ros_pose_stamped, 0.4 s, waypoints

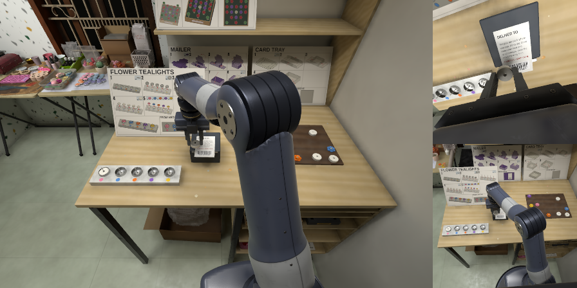R 543 169 126, 0 -1 -100, -8 -100 1, 34. Base. Head -6 45. Camera 22 145 632, 70 -7 -71, -10 -99 0
pose: {position: {x: 0.5433, y: 0.1689, z: 0.1263}, orientation: {x: 0.999, y: -0.039, z: 0.000, w: 0.003}}
gripper: {position: 0.0341}
base: {forward: 0.0000, left: 0.0000, turn_left: 0.000}
head: {pan: -0.104, tilt: 0.787}

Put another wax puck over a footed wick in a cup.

pose: {position: {x: 0.5303, y: 0.3141, z: 0.1236}, orientation: {x: 0.999, y: -0.048, z: -0.001, w: 0.002}}
gripper: {position: 0.0318}
base: {forward: 0.0000, left: -0.0001, turn_left: 0.000}
